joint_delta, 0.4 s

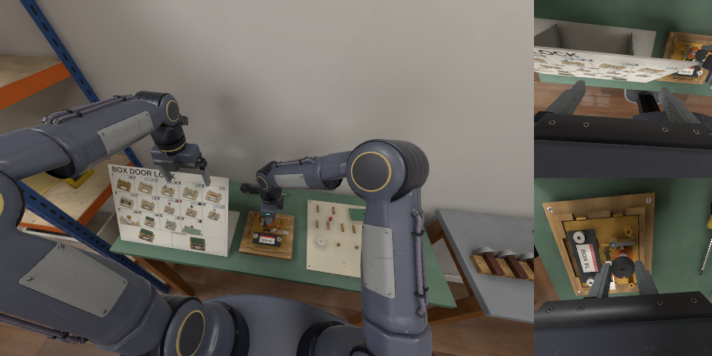R joints -30 53 6 91 -27 51 -36, 438 57 946, 0 0 -100, 100 0 0, 35. L joints 1 6 0 97 -21 77 3, 404 300 1152, 0 0 -100, 0 -100 0, 110. Torso joints 578. Base. Camera 51 13 1590, 66 10 -74, 14 -99 0

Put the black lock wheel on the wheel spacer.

R500503499499499497501491 B500500500
